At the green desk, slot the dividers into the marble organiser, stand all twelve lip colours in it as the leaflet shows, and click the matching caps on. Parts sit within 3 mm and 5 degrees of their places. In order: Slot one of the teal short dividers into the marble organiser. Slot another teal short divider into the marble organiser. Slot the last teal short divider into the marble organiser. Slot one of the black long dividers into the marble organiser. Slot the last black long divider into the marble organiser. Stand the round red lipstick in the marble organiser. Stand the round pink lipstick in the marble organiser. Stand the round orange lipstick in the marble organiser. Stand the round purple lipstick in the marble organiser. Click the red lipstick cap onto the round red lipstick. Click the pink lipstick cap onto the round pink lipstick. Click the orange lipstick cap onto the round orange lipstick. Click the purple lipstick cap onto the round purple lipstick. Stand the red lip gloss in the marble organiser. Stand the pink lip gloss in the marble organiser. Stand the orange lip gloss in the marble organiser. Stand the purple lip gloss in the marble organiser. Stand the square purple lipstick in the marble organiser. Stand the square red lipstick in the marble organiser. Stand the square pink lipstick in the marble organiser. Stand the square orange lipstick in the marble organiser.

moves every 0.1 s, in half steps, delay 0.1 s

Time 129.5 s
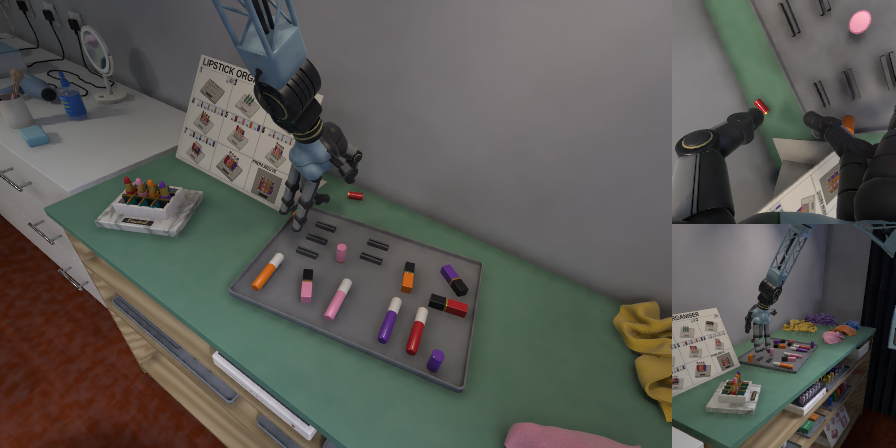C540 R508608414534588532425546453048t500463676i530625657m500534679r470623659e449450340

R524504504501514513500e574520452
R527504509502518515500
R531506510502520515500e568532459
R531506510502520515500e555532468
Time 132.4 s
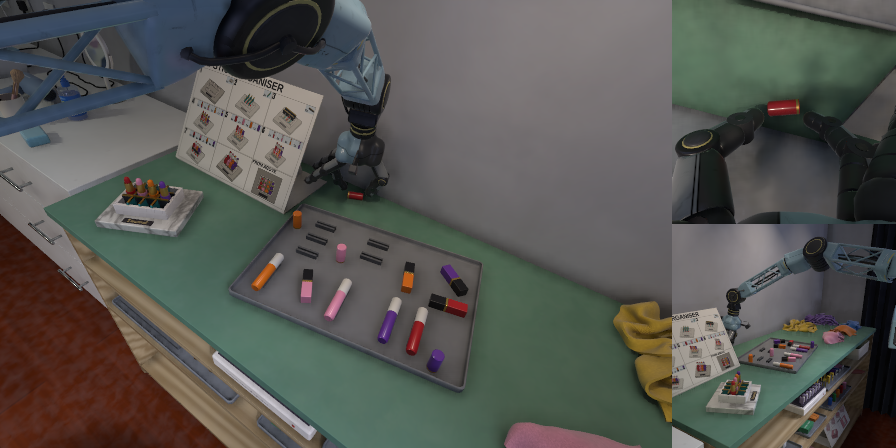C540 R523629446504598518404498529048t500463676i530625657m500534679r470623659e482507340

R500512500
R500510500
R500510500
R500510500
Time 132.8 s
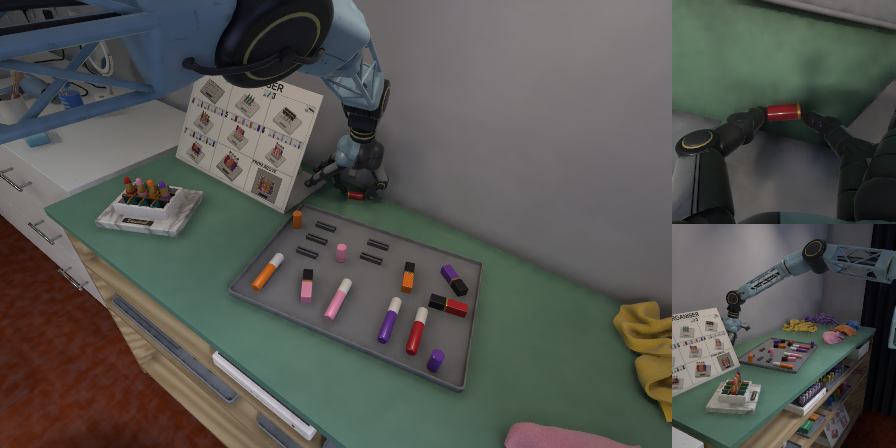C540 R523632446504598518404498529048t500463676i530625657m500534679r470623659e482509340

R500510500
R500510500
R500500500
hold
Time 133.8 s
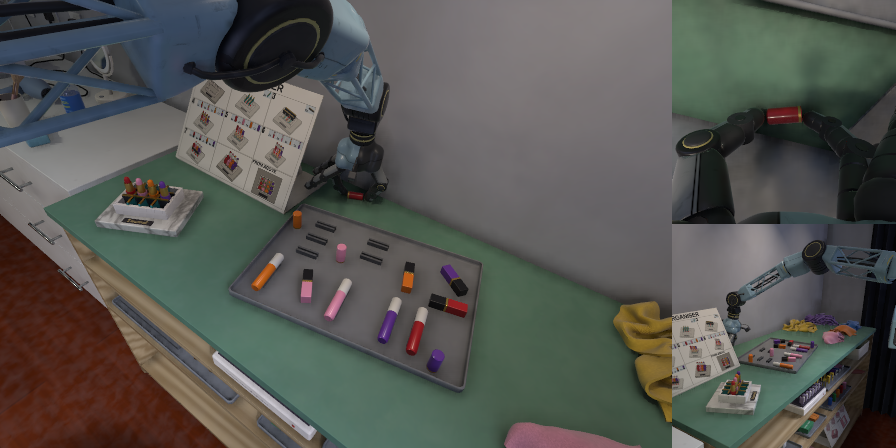C540 R523633446504598518404499529048t500463676i530625657m500534678r470623659e482510340

Rt500506500m500494500
Rt500506500m500494500
Rt500502500m500494500
Rt500504499i500499501m500494498r500502498
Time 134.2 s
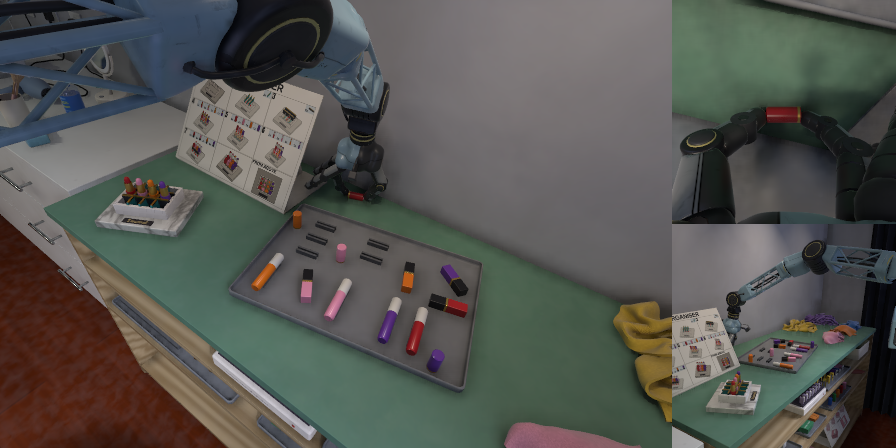C540 R524633446504598518404499529039t500467676i530625657m500529679r470622659e481509340

Rt500508498i500495504m500489497r500499501
Rt500512497i500493506m500485495r500495504
R503498497i500493506r500492506
R513490489t500511497i500492506r500491507
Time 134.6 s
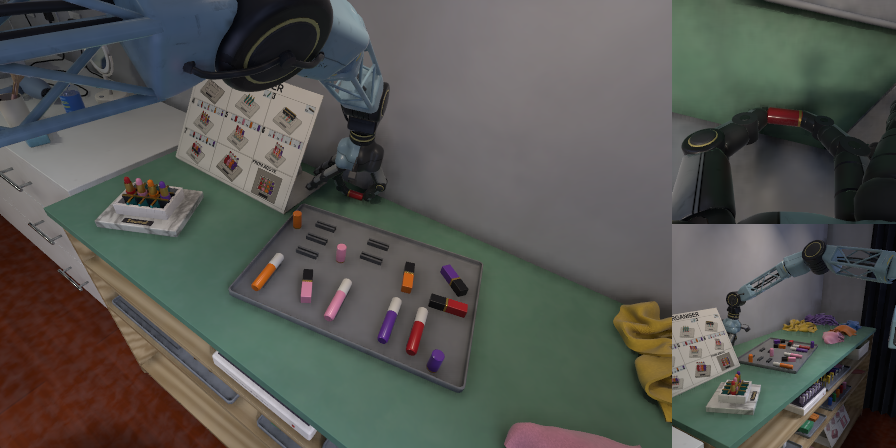C540 R524633446504598518404499529032t500469676i530621660m500524678r470620661e481509341

R526480478t500511497i500492506r500492506
R538474464i500492506r500492505
R541472448i500492505r500495503
R536470429i500492505r500496502
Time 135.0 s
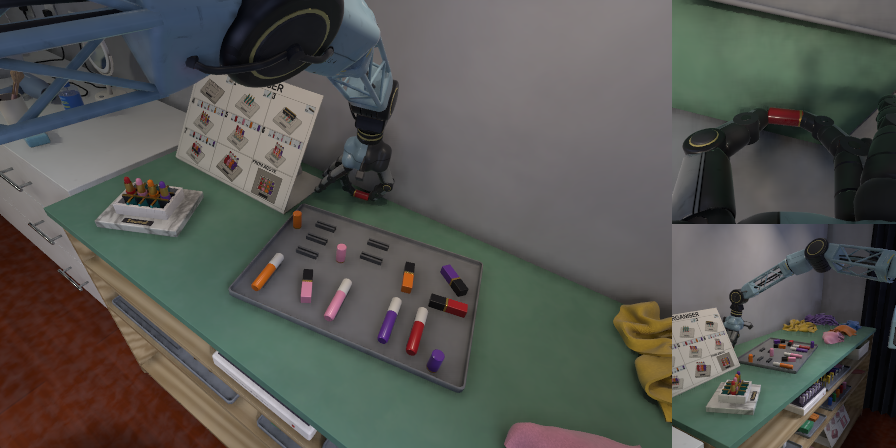C540 R529630442504598518404499529031t500470676i530612667m500524678r470609669e484506336

R523466413r500494503
R501462405i500494503r500494503
R475466409r500494503
R448470419500498502500i500496502r500494503
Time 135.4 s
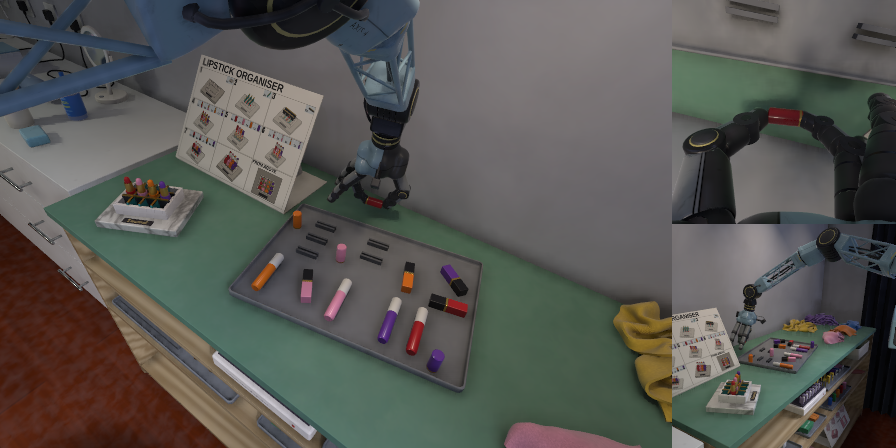C540 R533623424504598518404499529031t500470676i530603673m500524678r470602673e491492322

R431476429498494501500i500496502r500495502
R419480437498490501500
R410484447498484501500i500497501r500497501e479432478
R406488454498480501500
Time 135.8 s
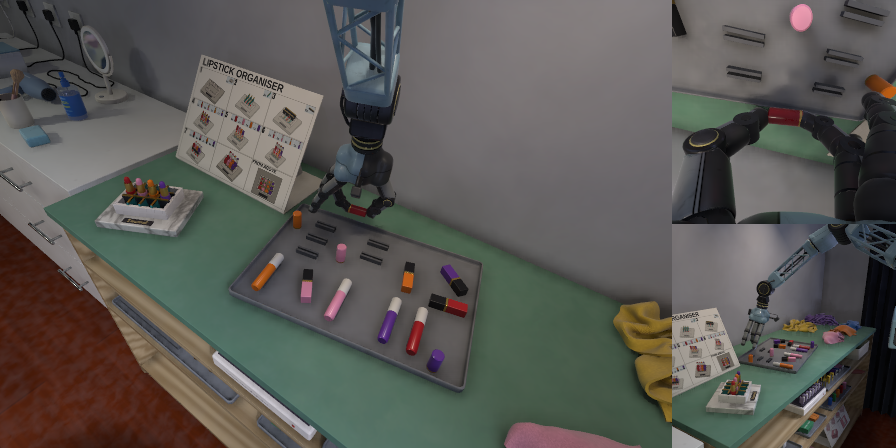C540 R519617408504598518403499525031t500470676i530598675m500524678r470596676e489474312

R404492464498478501500i500497501
R403496468498476501500
R402498470498476501500
R401502474498474501500
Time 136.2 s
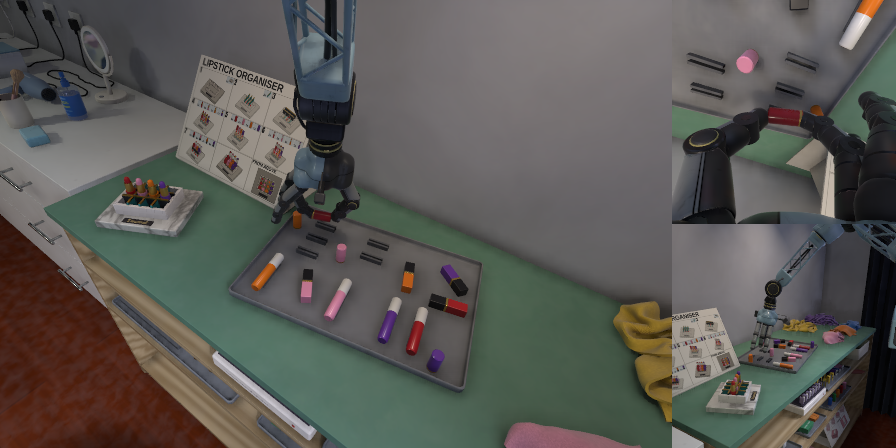C540 R498615399501598518400499509031t500470676i530595676m500524678r470595676e484462310

R400504478500474502500
R400508480500474502500
R400510480500476502500
R398514481500478502500
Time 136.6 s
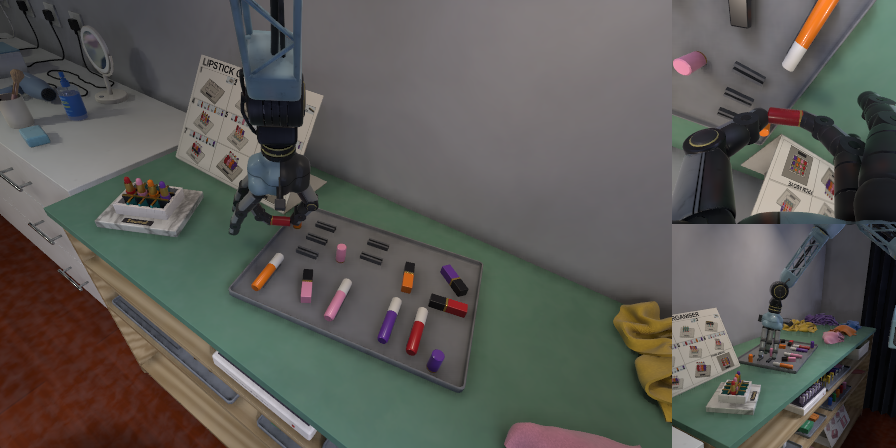C540 R477616394498598518401499489031t500470676i530595676m500524678r470595676e478455312

R399518483500482500500
R401524484500486500500
R409530486500488502500
R429534487e444498562
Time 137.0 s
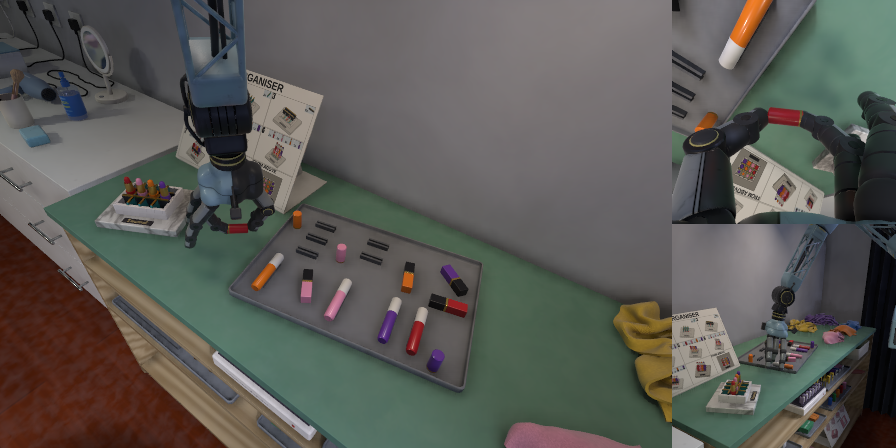C540 R454620390495598518403499476031t500470676i530595676m500524678r470595676e467451323

R445536489500498500500e436502567
R455536491
R473534493
R488524497
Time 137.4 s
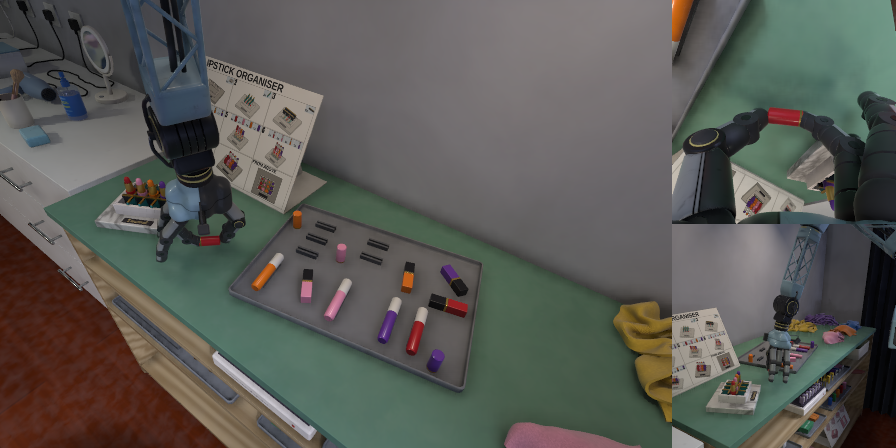C540 R441628387494598518404499473031t500470676i530595676m500524678r470595676e453451337

R498512500t500507498m500491498
Rm500492498
Rt500505499i500502499m500495499r500502499
R500498500i500505498r500505498
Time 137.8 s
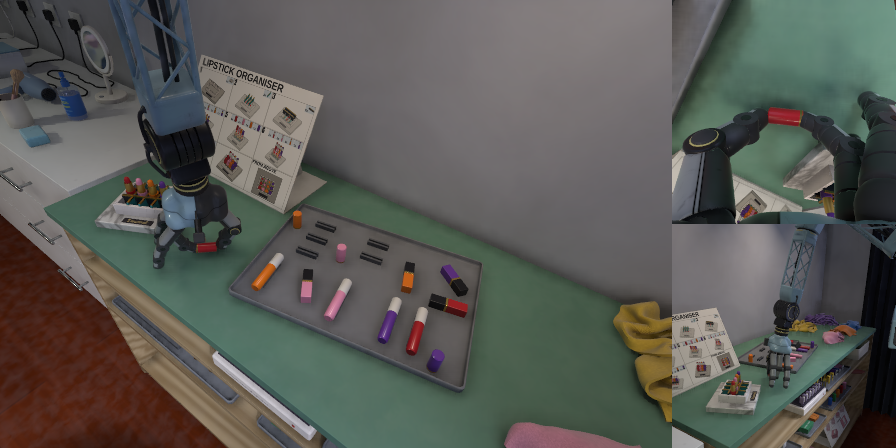C540 R440631387494598517404499473032t500470676i530595676m500525678r470595676e448452343

R500502500i500506497r500506497
R500506498r500505498
R500510500
R500512500i500502499m500494498r500502499
R500512500
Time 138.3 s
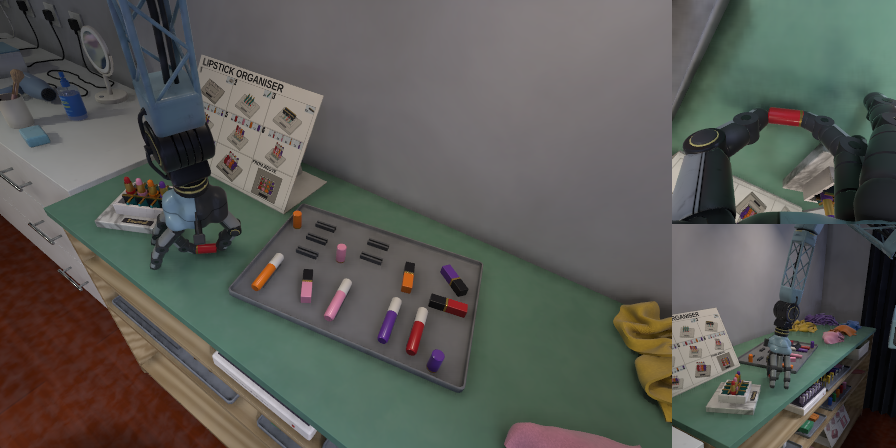C540 R440633387494598517404499473032t500470676i530600673m500525678r470601673e447453344

R500500500i500502499m500493498
Rt500505499i500499500m500491498r500499500
Ri500498501r500497501
Ri500497502m500492498r500497502
